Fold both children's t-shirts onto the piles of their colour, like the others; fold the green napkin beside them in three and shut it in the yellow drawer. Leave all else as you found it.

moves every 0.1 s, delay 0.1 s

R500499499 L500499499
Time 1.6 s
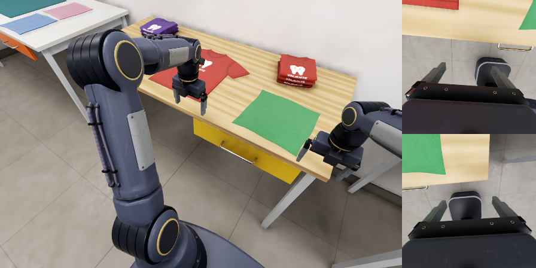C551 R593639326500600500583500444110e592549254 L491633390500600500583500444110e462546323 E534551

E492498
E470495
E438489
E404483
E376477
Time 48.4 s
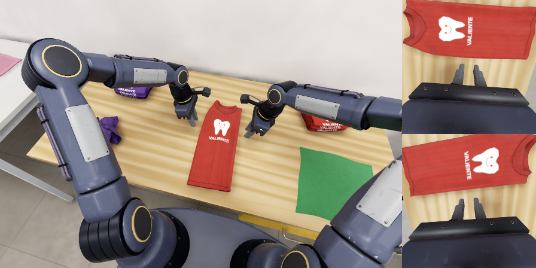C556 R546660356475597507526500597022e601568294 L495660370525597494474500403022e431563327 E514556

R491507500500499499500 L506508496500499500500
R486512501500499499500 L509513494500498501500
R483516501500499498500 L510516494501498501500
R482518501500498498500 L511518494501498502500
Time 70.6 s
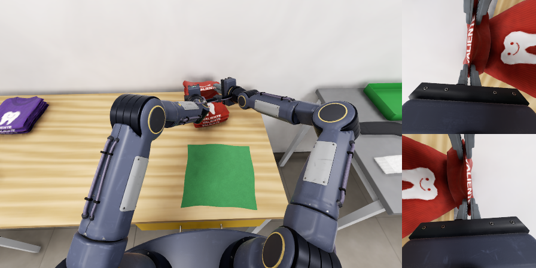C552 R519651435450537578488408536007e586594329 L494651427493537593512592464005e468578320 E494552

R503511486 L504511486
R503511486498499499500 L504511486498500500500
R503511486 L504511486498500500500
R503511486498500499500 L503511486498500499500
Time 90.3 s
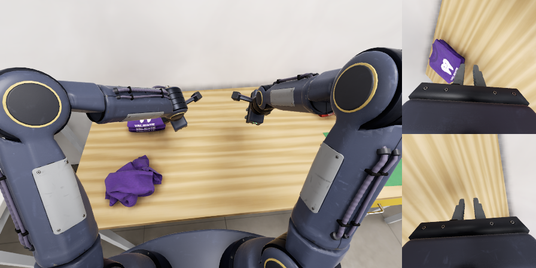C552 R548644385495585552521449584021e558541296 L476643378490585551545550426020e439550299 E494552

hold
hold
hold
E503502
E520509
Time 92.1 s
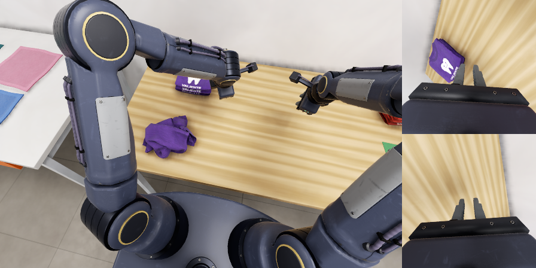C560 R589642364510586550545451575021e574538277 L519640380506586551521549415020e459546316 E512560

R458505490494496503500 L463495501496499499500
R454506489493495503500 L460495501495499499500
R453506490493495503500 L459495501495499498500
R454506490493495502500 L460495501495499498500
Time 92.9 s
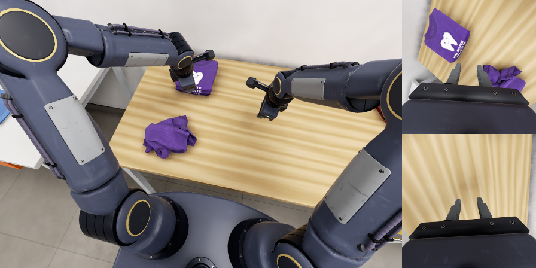C560 R551647356497595532537471588039e561538281 L486637382508592539525536410039e437543308 E512560

R455506489493495503500 L461494501495499499500
R454506489493495503500e482504510 L460494501495499499500
R455506489493495503500e481505510 L460495501495499499500
R455506490493495503500 L461495500495499499500
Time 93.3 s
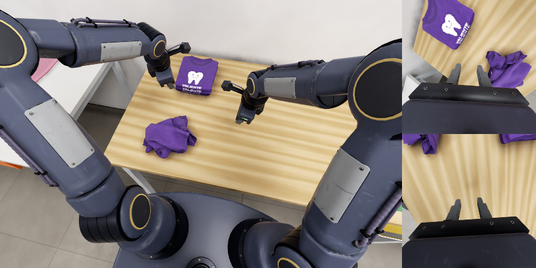C560 R532650352492597522531482593039e554539285 L469635383509594532527529408039e429543303 E512560

R455506490493496503500 L461494500496499499500
R455505489493496503500 L461494500496499499500
R456505488493495503500 L461494501495499499500
R461505490494495503500 L465495501496499499500
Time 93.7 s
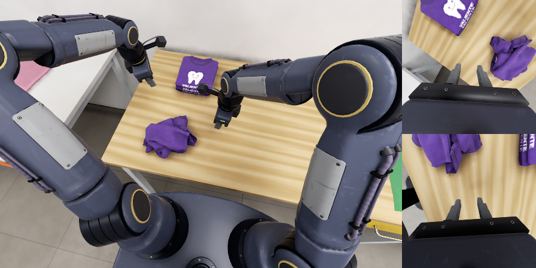C560 R513653348487599511526493596039e547543289 L452632384511596526528522407039e424544300 E512560

R465505491495496503500 L470496500496499499500
R474503493496498502500 L478496500
R482502494497498502500 L485497499498500500500
R492500497499499501500 L493498499
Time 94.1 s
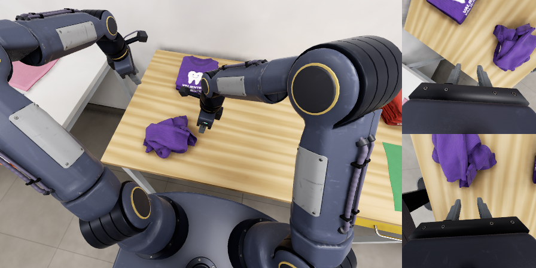C560 R501655345483599503521500598039e543546293 L441631384512597521529517406039e421545300 E512560

L498499499
R501499499
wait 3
R502499499 L502498498
L503499498
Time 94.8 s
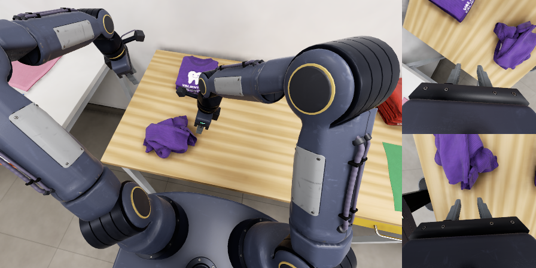C560 R501655345483599504521500598039e543546293 L441631384511597521529517406039e421545300 E512560

R502499498
hold
hold
R496503500500500500492
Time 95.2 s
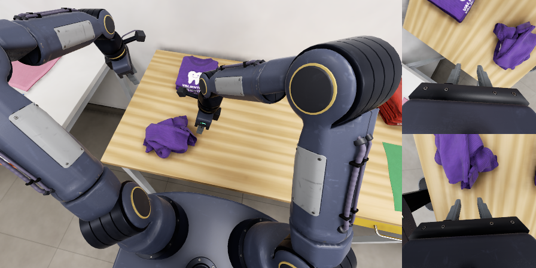C560 R501655345483599504521500598039e543546292 L442631384511597521529517406039e421545300 E512560

R491507501
R484512502500500499500
R479515503500500498500
R478517503
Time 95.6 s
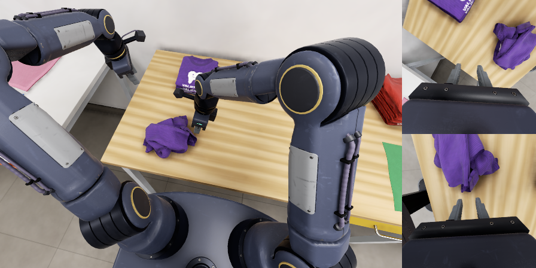C560 R496659346484599503521500598031e536549296 L442631384511597521529517406039e421545300 E512560

R480518503500500499500
R484518502
R489516502
R493513501500500500500
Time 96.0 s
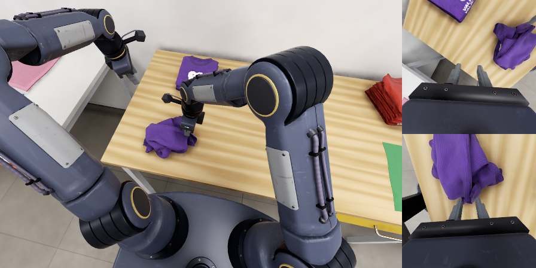C560 R488666348486599503521500598031e530556300 L442631384511597521529517406039e421545299 E512560

R496510500e490507503
Re493504500
R500501499
hold
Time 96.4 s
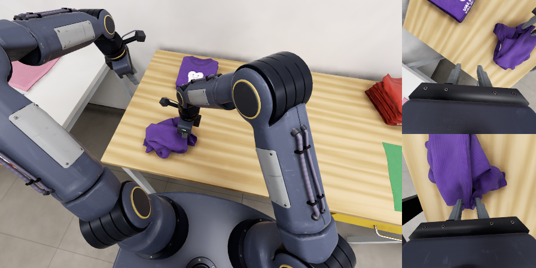C560 R486670348486599503521500598031e527557300 L442631384511597521529517406039e421545299 E512560

L501498499
hold
R500501497
R500503496
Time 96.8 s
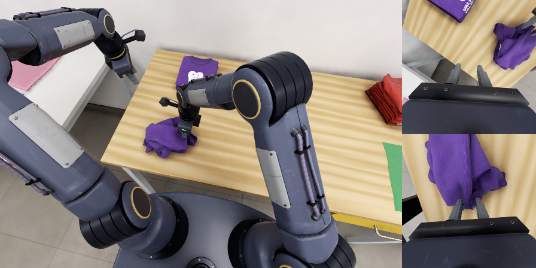C560 R486670348486599503521500598031e527557300 L442631384511597521529517406039e421545299 E512560

R500506496
R500507496
R500508496
R500507498501500500500
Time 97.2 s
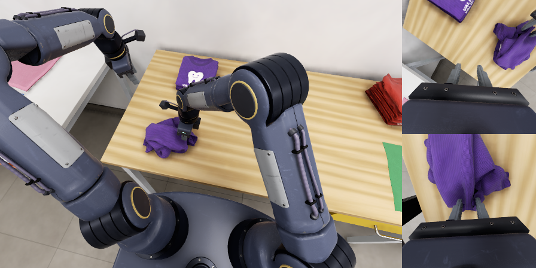C560 R485673347486599503521500598031e526559301 L442631384511597521529517406039e421545299 E512560

R501506499
R501504498
hold
R501500499
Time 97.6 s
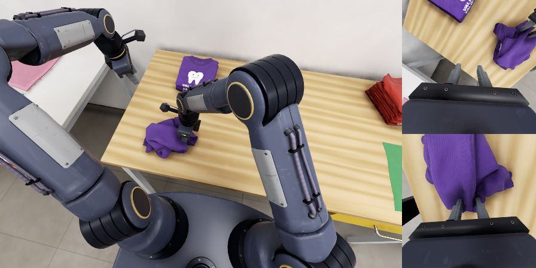C560 R486675347486599503521499598031e525559301 L442631384511597521529517406039e421545299 E512560

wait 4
R500499499500500500490
R500499499500500500490
R500499499500500500490
R501499499
R501499499500500500490
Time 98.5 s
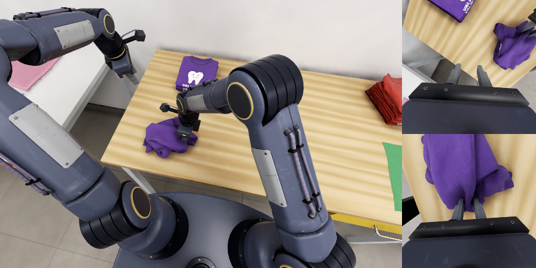C560 R485675347486599503521500598021e525560302 L442631384511597521529517406039e421545299 E512560

R501499499500500500490
R501499499500500500495
R501500499500500500494
R501500499500500500494
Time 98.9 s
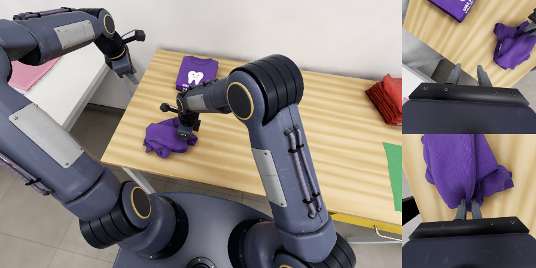C560 R486675347487599503521500598011e525560302 L442631384511597521529517406039e421545299 E512560

hold
hold
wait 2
R501492499501501501490 L501499499500500499500
R501484500
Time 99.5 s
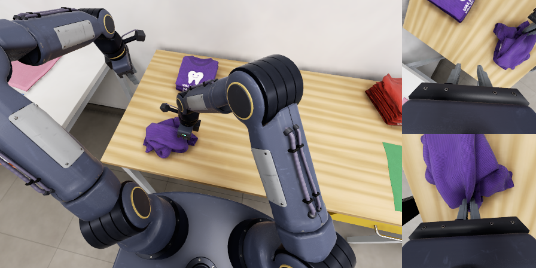C560 R486675347486599503522500598005e526559301 L442631384512597521529517406039e421545299 E512560

R502475500500500502500 L501499499500501498500
R502470500500500502500 L501498499500501497500
R503467501500500502500 L500499499500501497500
R502466500501500502500 L500499499500501497500
